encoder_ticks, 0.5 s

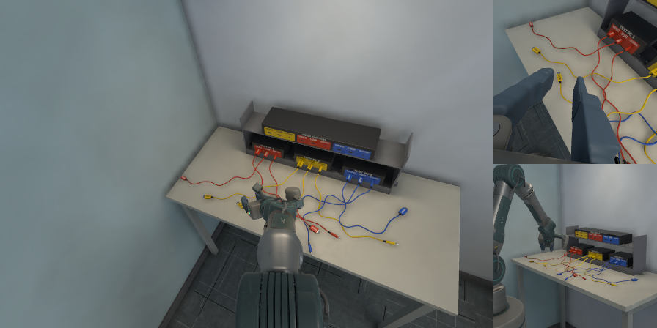R joints -19 21 119 -79 -22 -111, 587 288 136, 50 56 -66, 65 -75 -14, 36. Torso joints 26. Base. Camera 151 27 945, 54 34 -77, 38 -91 -13
1832,2282,3398,1151,1798,780,36,26,0,0,2048

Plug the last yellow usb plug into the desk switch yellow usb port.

1902,2335,3352,1043,1581,642,37,26,0,0,2048
